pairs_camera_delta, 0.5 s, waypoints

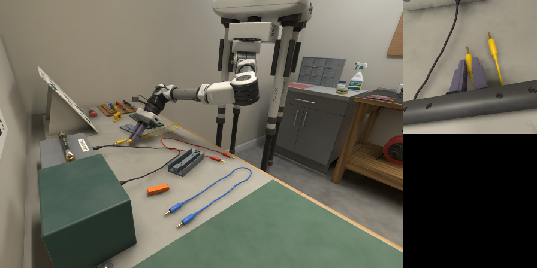R -276 15 800, -49 84 -21, -75 -29 60, 11. Base. Camera 372, 3 -92 -40

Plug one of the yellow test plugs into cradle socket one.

position x=+15 y=-27 z=-109 rotation rx=-0.3 ry=+6.0 rz=+2.5 grip=-10
